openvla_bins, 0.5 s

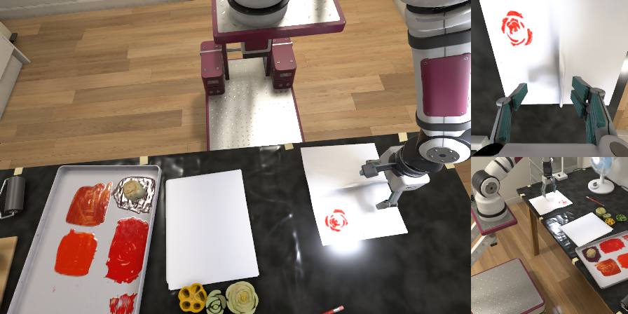R 352 76 616, 5 44 89, -8 -89 45, 79. Camera 1422, -6 -43 -90

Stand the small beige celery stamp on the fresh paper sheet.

35 118 120 116 97 111 175
